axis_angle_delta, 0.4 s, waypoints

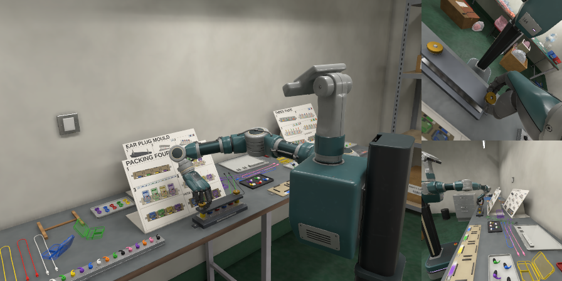R 548 -46 85, 1 -1 -100, -100 7 -1, 25, tips 15 27 124, 24 66 126, 7 67 125, -10 40 66, -21 39 59. Base. Camera -186 806 668, 60 -75 -27, -79 -61 -5

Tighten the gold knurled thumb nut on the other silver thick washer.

position: 0.0 0.1 -0.1; rotation: 0.01 -0.02 -1.00 21.4; gripper: 0.8; thumb: 0.1 1.3 -0.3; index: -0.1 -0.6 -0.2; middle: 0.0 -0.7 -0.2; ring: 0.0 0.0 -0.5; little: 0.1 0.1 -0.4
base: 0.0 0.0 0.0
